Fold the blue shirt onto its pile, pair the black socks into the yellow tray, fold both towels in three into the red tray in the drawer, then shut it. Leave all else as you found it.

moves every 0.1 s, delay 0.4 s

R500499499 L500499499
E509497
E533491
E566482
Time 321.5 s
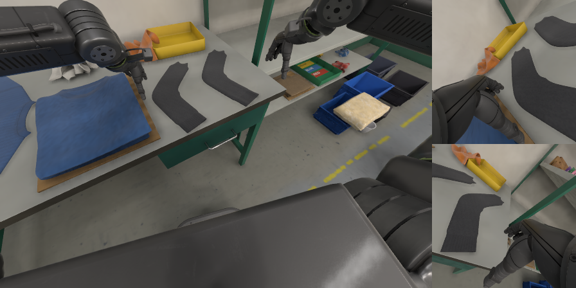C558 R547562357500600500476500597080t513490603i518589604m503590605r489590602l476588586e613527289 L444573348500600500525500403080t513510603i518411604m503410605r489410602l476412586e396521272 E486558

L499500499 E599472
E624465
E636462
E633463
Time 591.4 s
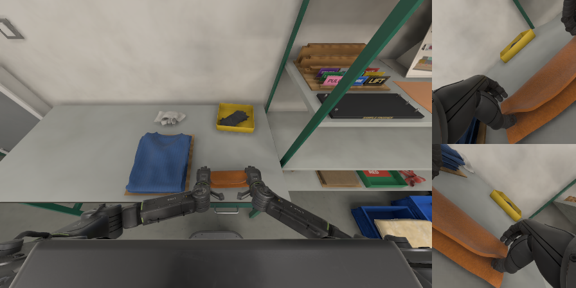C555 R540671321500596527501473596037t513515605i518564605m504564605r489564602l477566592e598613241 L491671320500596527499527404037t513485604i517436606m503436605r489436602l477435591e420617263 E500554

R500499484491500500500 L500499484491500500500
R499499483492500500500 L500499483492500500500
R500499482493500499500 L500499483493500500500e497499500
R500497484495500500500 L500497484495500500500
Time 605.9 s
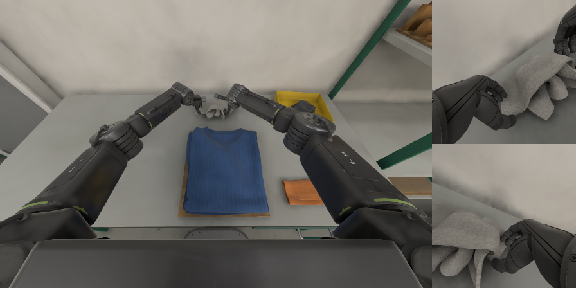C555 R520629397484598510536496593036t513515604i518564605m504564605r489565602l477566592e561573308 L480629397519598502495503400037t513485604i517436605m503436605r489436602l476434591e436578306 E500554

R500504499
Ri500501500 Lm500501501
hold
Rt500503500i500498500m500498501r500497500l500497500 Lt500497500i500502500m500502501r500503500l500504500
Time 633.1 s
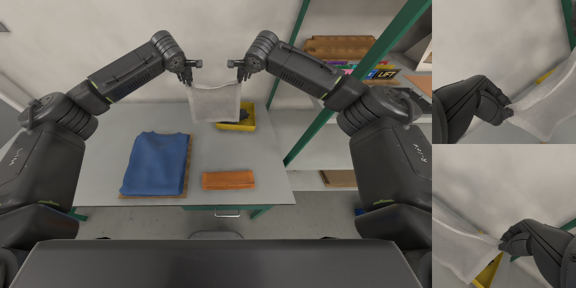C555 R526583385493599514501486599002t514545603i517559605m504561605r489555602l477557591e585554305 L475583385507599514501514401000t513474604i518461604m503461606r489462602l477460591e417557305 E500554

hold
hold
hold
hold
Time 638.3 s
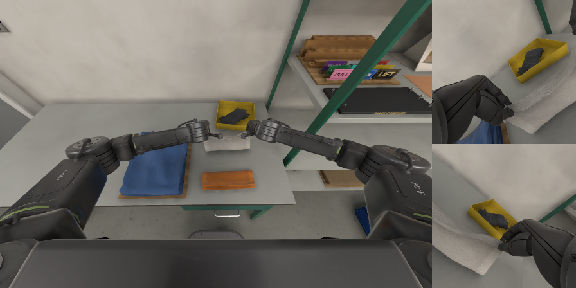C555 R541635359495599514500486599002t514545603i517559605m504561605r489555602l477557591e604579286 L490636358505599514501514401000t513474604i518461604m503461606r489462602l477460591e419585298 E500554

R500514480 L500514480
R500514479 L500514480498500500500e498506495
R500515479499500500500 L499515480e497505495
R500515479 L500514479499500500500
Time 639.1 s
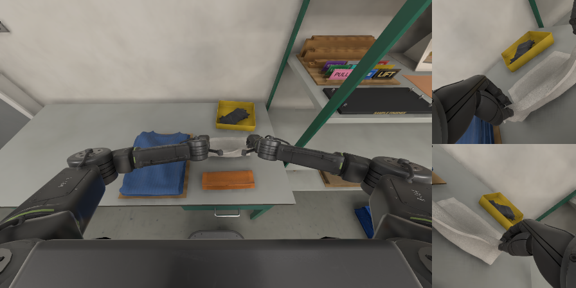C555 R541646346495599511500489599002t514545603i517559605m504561605r489555602l477557591e607583280 L490646346505599511502511401000t513474604i518461604m503461606r489462602l477460591e417591293 E500554

R499505491 L499505491
hold
hold
hold
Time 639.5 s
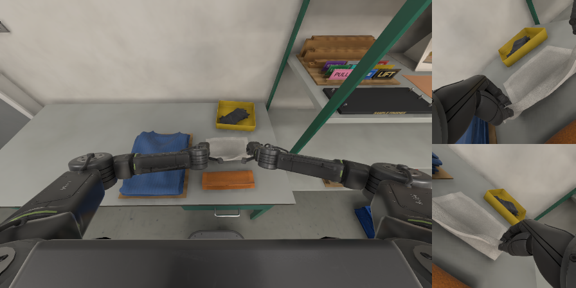C555 R541651340495599509500491600002t514545603i517559605m504561605r489555602l477557591e607585277 L490651339505599509502509400000t513474604i518461604m503461606r489462602l477460591e417593291 E500554

R500499499
hold
hold
L499499500
hold
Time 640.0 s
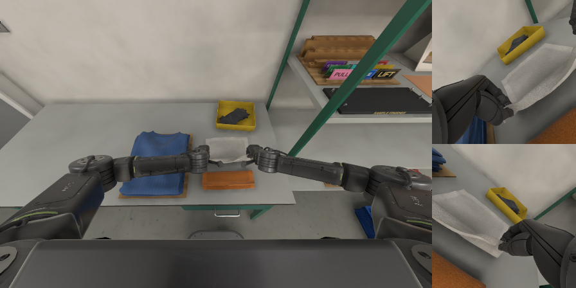C555 R541652338495599509500491600002t514545603i517559605m504561605r489555602l477557591e608586277 L490652337505599509501509400000t513474604i518461604m503461606r489462602l477460591e416594290 E500554

hold
L499500499
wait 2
R499501500498500500500 L499501500498500500500
R499502501496500500500 L500502502496500500500
R500504502493499500500 L500504504493501500500
R500506503491499500500 L500506506491501500500
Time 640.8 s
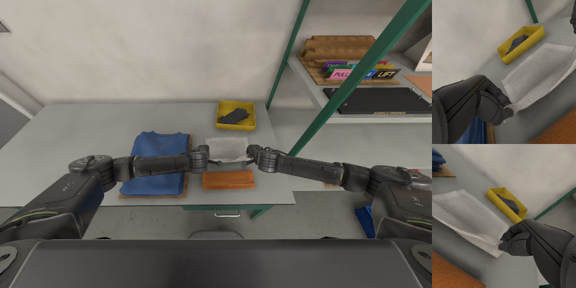C555 R541652338495599509500491600002t514545603i517559605m504561605r489555602l477557591e608586276 L490652337505600509501509400000t513474604i518461604m503461606r489462602l477460591e416594290 E500554

R500507504490499500500 L499507508490501500500
R499507505490500500500e492495513 L499507509490500499500
R499506506490500499500 L500506509490500499500
R499505507491499499500 L500506510491500500500
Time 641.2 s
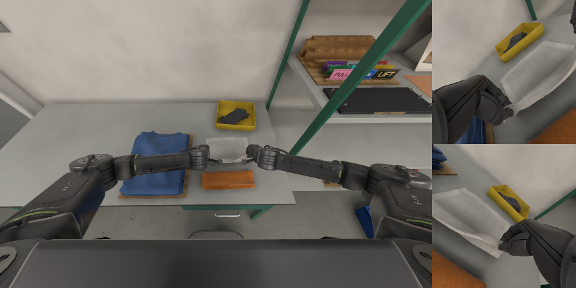C555 R541653338494600503499497600002t514545603i517559605m504561605r489555602l477557591e607586278 L490653338505600503501503400000t513474604i518461604m503461606r489462602l477460591e417594291 E500554

R500505508491499500500 L499506510491501500500
R500506508491499500500t503526483 L499506511491501500500
R500506509491500500500 L499506511491501500500
R499506509491500500500 L499506511492500500500
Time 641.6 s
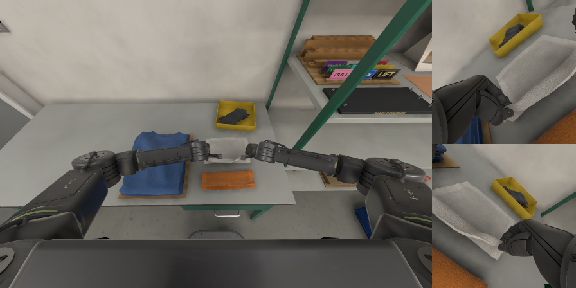C555 R541656339495600493499507600002t514545603i517559605m504561605r489555602l477557591e605584281 L490656341505600493501493400000t513474604i518461604m503461606r489462602l477460591e419593292 E500554

R499505509492500500500 L500506511492500500500
R499505509492500500500 L500506511492500499500e513495509
R499505509492499500500 L500506511492500499500
R500505509492499500500 L499506510493500500500
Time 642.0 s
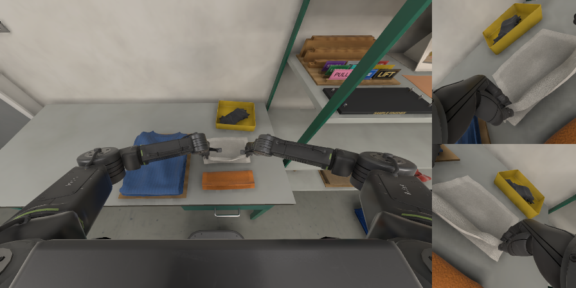C555 R541658342495598481498519598002t514545603i517558605m504560605r489555602l477557591e602583285 L490658344505598481500481402000t513474604i518461604m503461606r489462602l477460591e422592295 E500554

R499504508494499500500 L499505509494500500500
R499503506495500500500 L500503506495501500500
R499501503 L499501504
R500500501
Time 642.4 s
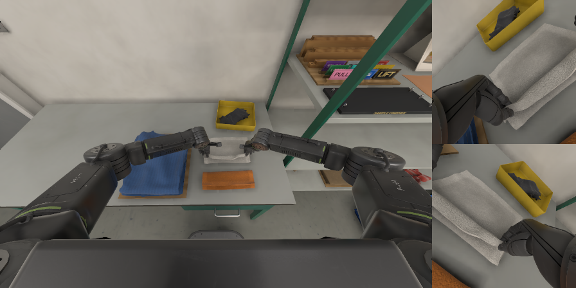C555 R541660345495596471498529596001t514545603i517558605m504560605r489555602l477557591e598583288 L490661348505596471500471404000t513474604i518461604m503461606r489462602l477460591e426590297 E500554

hold
hold
Rt503525484 Lt504468485m501509494r500499500
Rt501513492i500488497m500496499r500503500l500502501 Lt502477491i499507496m501501497r499493501l498494502
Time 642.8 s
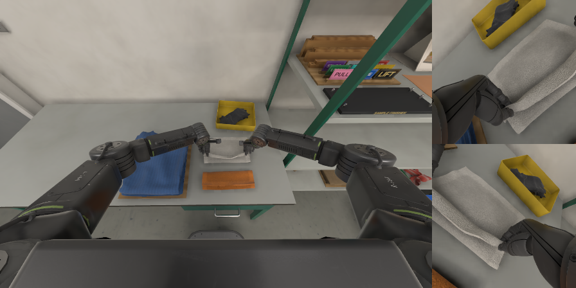C555 R541661347495594466497534594001t514545603i517558605m504560605r489555602l477557591e595583291 L490662350505594466499466406000t513474604i518462604m503461606r489462602l477460591e429590298 E500554

Rt499488501i500499500m500501500r500507500l500507501 Lt500496499i500488502m499483502r499483502l497483502
Rt499475502i500507500m500505500r500509500l500509500 Lt499512501i501475502m499475500r499477501l499477501
Rt499469501i500509500m500506500r500508500l500508500 Lt499516501i499478500m500480499r501480500l502478499
Rt499474500 Li498484499r501488499l502487498
Rt499487499i500503500l500502500 Lt500507500i499492499m500494499r501493499l502494499
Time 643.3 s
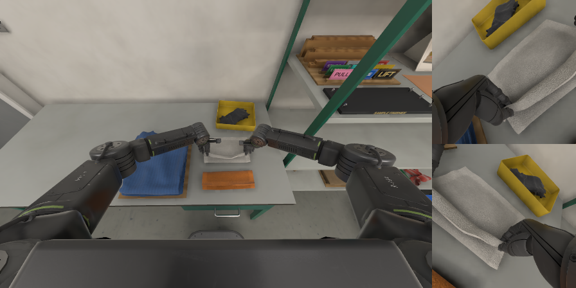C555 R541661347495594466497534594002t514545603i518558605m504560605r489556602l477558592e595583291 L490662350505594466499466406001t513474604i518461604m504460606r489461602l476459592e429590299 E500554

Rt499496500 Lm500497500l501498499
Li500499500
hold
Rt500501500 Lt500499500
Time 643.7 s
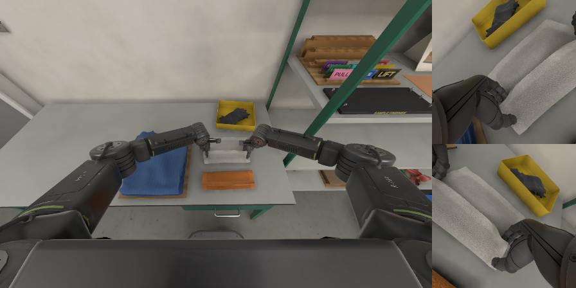C555 R541661347495594466497534594036t513516604i518565605m503565605r489565602l477567592e595583291 L490662350505594466499466406035t513486605i518438605m504437605r489437603l476434592e429590299 E500554

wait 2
R500500502502500499500 L500499501501500500500
R500500506503500499500 L500500504503500500500
R500500512505500499500 L500500508505499501500
R499500516507500499500 L500500511507499501500
R499500519509500499500 L500499514509499501500
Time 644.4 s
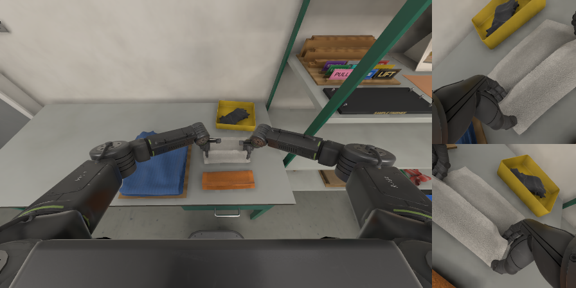C555 R541661347495594466497534594040t512513604i518566605m503566605r489566602l477568592e595583291 L490662350505594466499466406040t513487605i518434605m504434605r489434602l477432592e429590299 E500554

R500500520509501499500e492500505 L500499515509500501500
R500499520509501499500 L501499515509500501500
R500498521508500499500 L501498516508500502500
R500498520507500498500 L501498516507500502500
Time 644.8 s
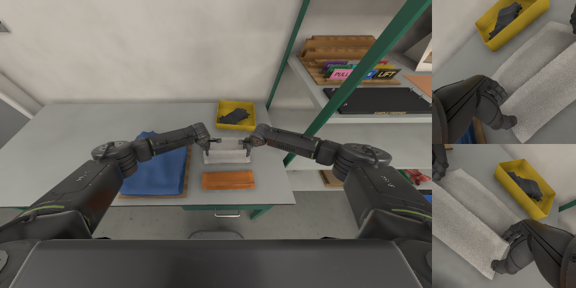C555 R541662352496596472498528596040t512513604i518566605m503566605r489566602l477568592e593584291 L490662354504596471500471404040t513487605i518434605m504434605r489434602l477432592e430590299 E500554

R501497520507500498500 L501497517507500502500
R500497520507500498500 L501497517507500502500
R500497520507500498500 L501497517507500502500
R500499521506500498500 L501498517
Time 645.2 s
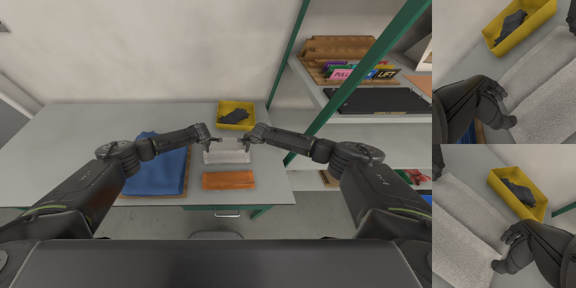C555 R541662359497598480499520598040t512513604i518566605m503566605r489566602l477568592e591584293 L490662359503598480500480402040t513487605i518434605m504434605r489434602l477432592e432590299 E500554

R500499521 L501499518504500501500
R501500521503501500500 L501500518503499500500
R501501520503500500500 L501501518503500500500
R501501517 L501501515503500500500
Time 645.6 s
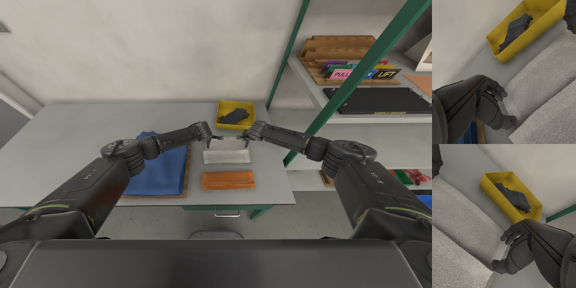C555 R542661367499599488499512599040t512513604i518566605m503566605r489566602l477568592e588585295 L491661366500599488500488401040t513487605i518434605m504434605r489434602l477432592e436590300 E500554

R500501513502500500500 L501501511
L500500506
R500500503
hold
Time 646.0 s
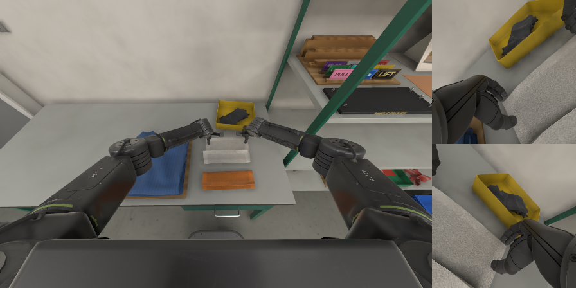C555 R542662374500600492499508600040t512513604i518566605m503566605r489566602l477568592e583585297 L491662372500600491501491400040t513487605i518434605m504434605r489434602l477432592e441590301 E500554

hold
hold
hold
hold
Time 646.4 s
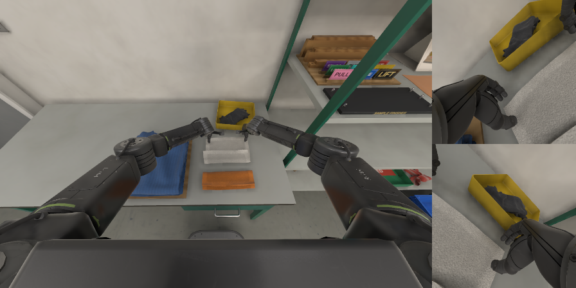C555 R542662377500600493499507600040t512513604i518566605m503566605r489566602l477568592e580586298 L492662375500600493501493400040t513487605i518434605m504434605r489434602l477432592e444589301 E500554

R499498499
R498498499
hold
R499499498
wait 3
R500500499t500502500i500498500m500498500r500499500l500499500 L500500500r500502500l500501500
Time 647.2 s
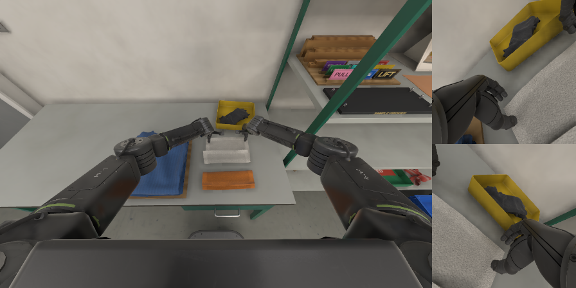C555 R542662377500600493499507600040t512513604i518566605m503566605r489566602l477568592e579586298 L492662375500600493501493400040t513487605i518434605m504434605r489434602l477432592e444589301 E500554

R500502500t500505500m500499500 L500502501t500495500i500503500m500501500
R499504501t500501500l500499500 L500504501t500499500i500502500m500502500l500501500
R499506501t500505500i500498500m500499500 L499506501t500495500i500502500
R499507500t500499500i500500501 L499507501t500501500i500499500m500501500
R500508500i500501500 L499508500
R500508499i500501500 L500508499
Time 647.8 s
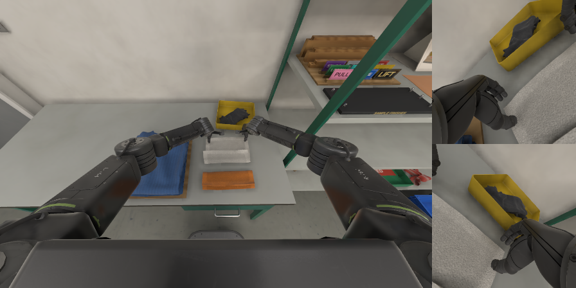C555 R542662377500600493499507600039t513514604i518565605m503565605r489565602l477567592e579586298 L492662375500600493501493400040t513487605i518435605m504434605r489434602l477433591e445589301 E500554

R500508499 L500508498
R500506498 L500507498
R499505498 L499505498i500501500
L499503498
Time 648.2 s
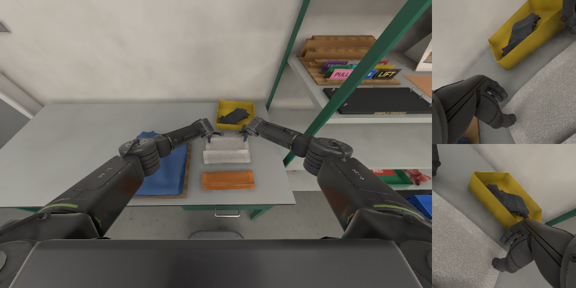C555 R542665378500600493499507600035t513517604i518564606m503564605r489565602l477567592e577587298 L492665376500600493501493400035t513484605i518436605m504436605r489435602l477433591e447590301 E500554

hold
Ri500499500
hold
Rt500499500
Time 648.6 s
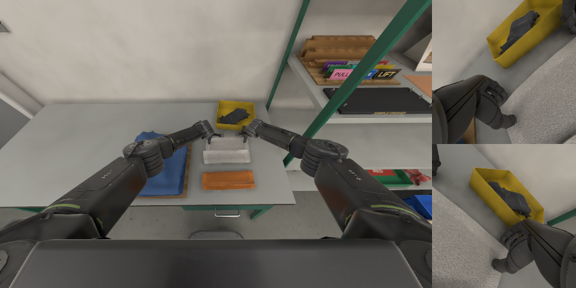C555 R542667378500600493499507600036t512515604i517564605m504564605r489565602l477567592e575588298 L492667377500600493500493400037t512485605i517436605m504436605r489435602l477433591e450591301 E500554

hold
Rt500505500i500495500m500496500r500495500l500496500 Lt500495500i500504500m500505500r500506500l500506500
hold
Rm500496500r500495500l500496500 Lt500495500r500506500l500506500
Rt500504500m500496500r500495500l500496500 Lt500495500i500505500m500505500r500506500l500505500
Rt500504500i500495500m500496501r500495500l500495500 Lt500494500r500506500l500505500
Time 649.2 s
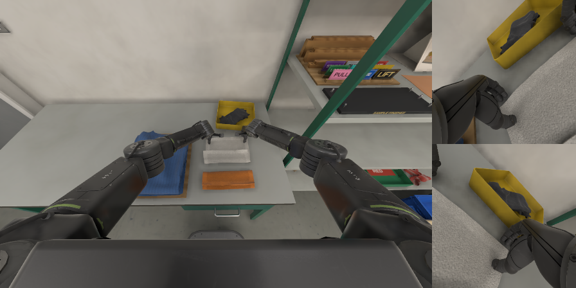C555 R542667379499600494499506600037t512515604i517564605m504564605r489565602l477567592e575589299 L492667377500600494501494400036t512485605i518436605m504436605r489436602l477434591e450591301 E500554

Rt501504500m500496501r500495500l500495500 L499503498i500502500m500505500r500506500l500505500
Rt501505500i501495500m500496500r500494500l500495500 Lt500493499i500499500m500505500r500506500l500505500
Rt500505500i501494500m500494500r500494500l500495500 Lt500493499i500499500m500505500r500506500l500505500
Rt500505500i500494500m500494500r500494500l500494500 Lt500493499m500505500r500506500l500505500
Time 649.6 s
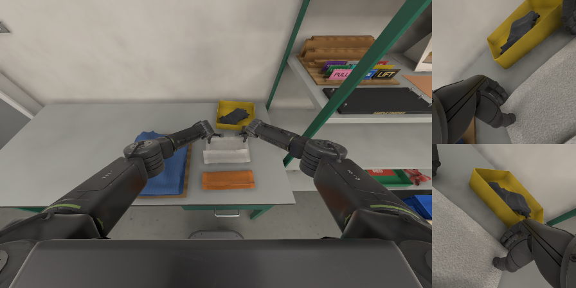C555 R542667379499600494499506600030t512518605i517563605m504559605r489558602l477561592e575589299 L492667377500600494501494400030t512482605i518436605m504443605r489444603l477441592e450591301 E500554

Rt500506500i500494500m500495500r500494500l500494500 Lm500505500r500506500l500505500
Rt500507500i500493500m500494500r500494500l500494500 Lt501494500m500505500r500506499l500505500
Rt500508499i500492499m500494499r500494500l500494500 Lm500505500r500506499l500505500
Ri500492499m500494500r500494500l500494500 Lt500493500m500505500r500506500l500505500
